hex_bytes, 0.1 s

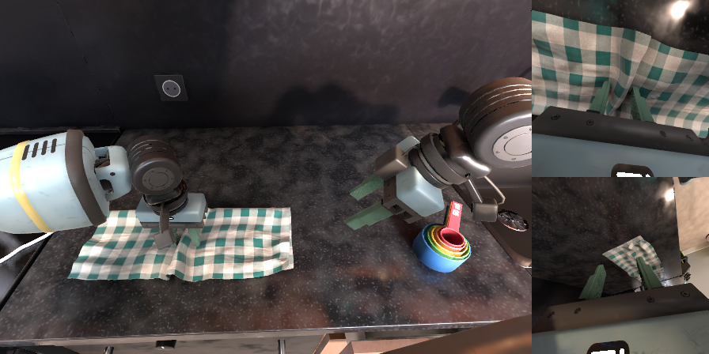R 151 314 257, -47 86 18, -34 1 -94, 55. L -168 451 280, 0 100 0, -100 0 1, 35. Base. Head -12 44. Camera 1380, 0 69 72, 100 0 0

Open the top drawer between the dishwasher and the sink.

800800800800800800805805804800800800800B5E800800800800800
